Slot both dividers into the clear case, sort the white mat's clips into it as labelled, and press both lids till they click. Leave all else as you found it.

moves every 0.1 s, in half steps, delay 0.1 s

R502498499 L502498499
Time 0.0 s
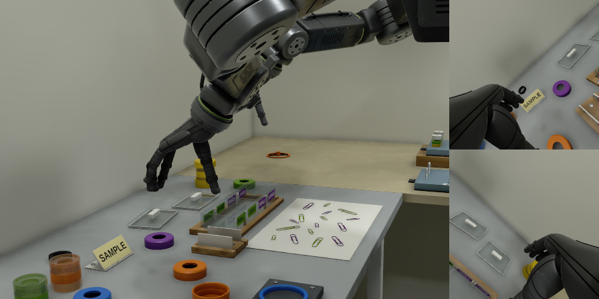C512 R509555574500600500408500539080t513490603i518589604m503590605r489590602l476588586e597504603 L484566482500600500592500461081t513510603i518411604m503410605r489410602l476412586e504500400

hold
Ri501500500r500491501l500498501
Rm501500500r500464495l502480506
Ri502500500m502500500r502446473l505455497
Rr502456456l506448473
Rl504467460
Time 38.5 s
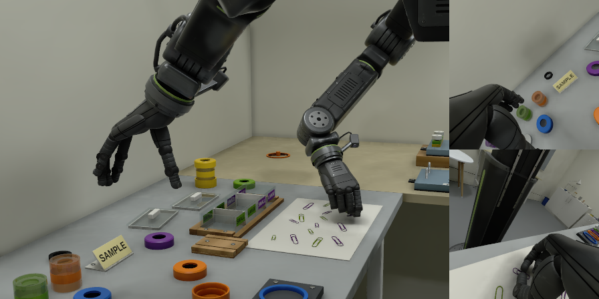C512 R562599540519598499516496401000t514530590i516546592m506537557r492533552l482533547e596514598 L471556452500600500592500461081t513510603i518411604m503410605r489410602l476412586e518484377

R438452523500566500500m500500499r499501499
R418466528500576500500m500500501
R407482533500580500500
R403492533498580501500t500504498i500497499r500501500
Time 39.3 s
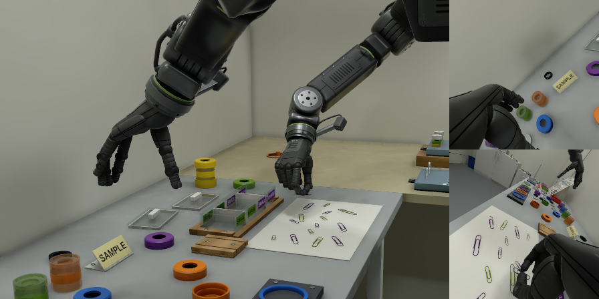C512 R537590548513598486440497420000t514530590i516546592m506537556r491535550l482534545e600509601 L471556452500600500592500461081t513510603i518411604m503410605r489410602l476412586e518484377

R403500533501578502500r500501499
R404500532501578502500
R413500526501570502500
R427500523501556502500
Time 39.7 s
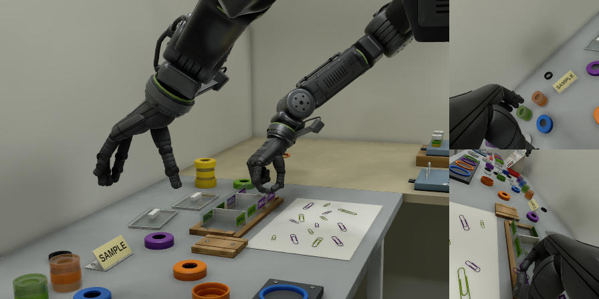C512 R520590554506598482411497454000t515530591i516546593m506538555r491536549l482535544e596511600 L471556452500600500592500461081t513510603i518411604m503410605r489410602l476412586e518484377

R448504516502536504500
R472512511502520504500
R491520504
R500522500
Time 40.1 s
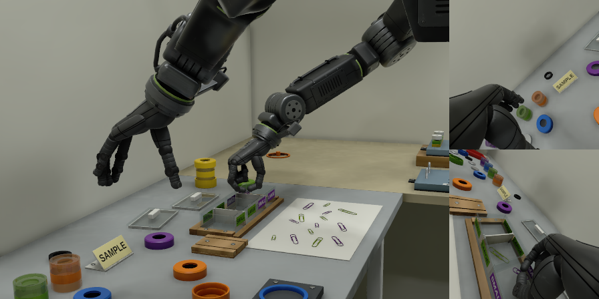C512 R509591557501598481402496478000t515530591i516546593m506538555r491536549l482535544e594516596 L471556452500600500592500461081t513510603i518411604m503410605r489410602l476412586e518484377

R502518499
hold
hold
hold
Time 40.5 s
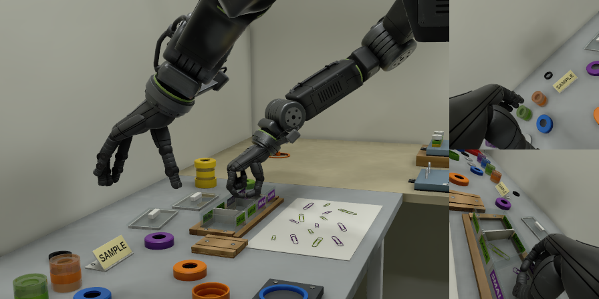C512 R509594557500598481402496480000t515530591i516546593m506538555r491536549l482535544e593517595 L471556452500600500592500461081t513510603i518411604m503410605r489410602l476412586e518484377

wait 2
R502498499t500504498i500496498
R502492499t500501499i500499499
R502476499t500499500i500501500
R503456501t500498500
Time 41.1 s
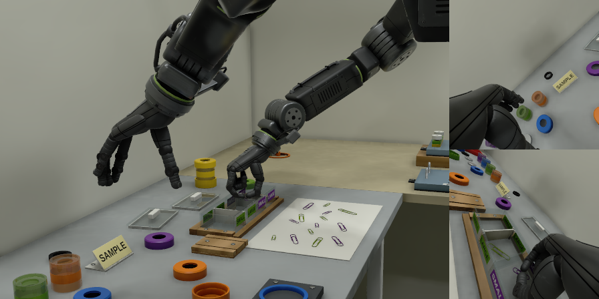C512 R509594557500598481402496480000t515530590i515546593m506538555r491536549l482535544e593517595 L471556452500600500592500461081t513510603i518411604m503410605r489410602l476412586e518484377

R503442501t500497500i500503500
R503438501t500495500i499507500m500499503r500499502l500499502
R502454499t500498500i499506499m500500505r500499504l500499503
Rm500499506r500500503
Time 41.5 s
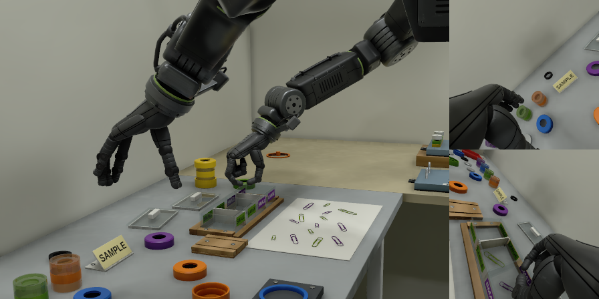C512 R509586557500598481402496480003t515527590i515549592m506537555r492536549l482535545e595514597 L471556452500600500592500461081t513510603i518411604m503410605r489410602l476412586e518484377

Rr500500503
Rm500500503l500500501
Ri500499500l500500501
Rr500500501l500500501
Rl501500501
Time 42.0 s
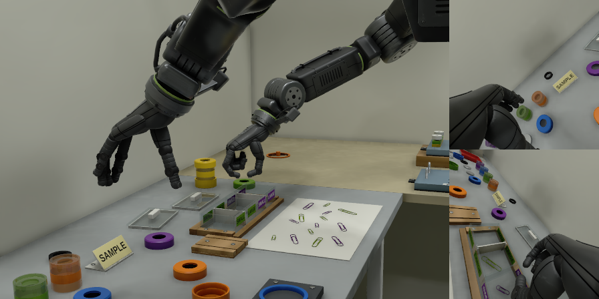C512 R509583557500598481402496480005t514526591i515552592m506537562r492535554l481534548e595513598 L471556452500600500592500461081t513510603i518411604m503410605r489410602l476412586e518484377

Re510522489
Rr500499501e520538477
Rl500500501e527552467
Re528554460
Rl500499501e526556457
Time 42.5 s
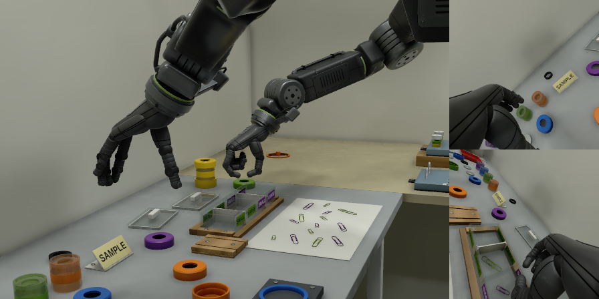C512 R509583557500598481402496479005t514526591i515552592m506537562r492534555l482534549e599520594 L471556452500600500592500461081t513510603i518411604m503410605r489410602l476412586e518484377

R503500501500500500500e522550458
Re513534472
hold
hold
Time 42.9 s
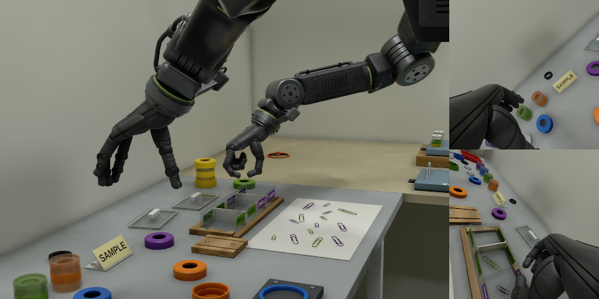C512 R509583557500598481402496479005t514527591i515552592m506537562r492534555l482533550e602526589 L471556452500600500592500461081t513510603i518411604m503410605r489410602l476412586e518484377

hold
R504500498
R516502497500496500500
R534508497500494500500
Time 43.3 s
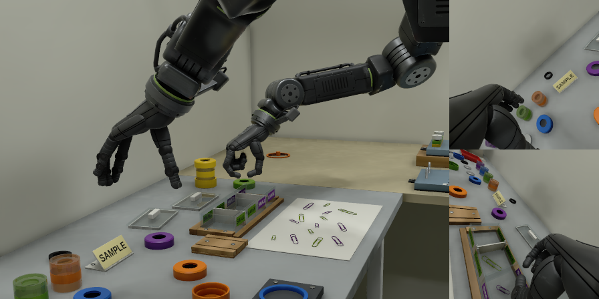C512 R509583557500598481402496479005t514527591i515552592m506537562r492534555l482533550e603527589 L471556452500600500592500461081t513510603i518411604m503410605r489410602l476412586e518484377

R557516495500488500500
R579522494500484500500
R598528491500478500500
R610530490500476500500
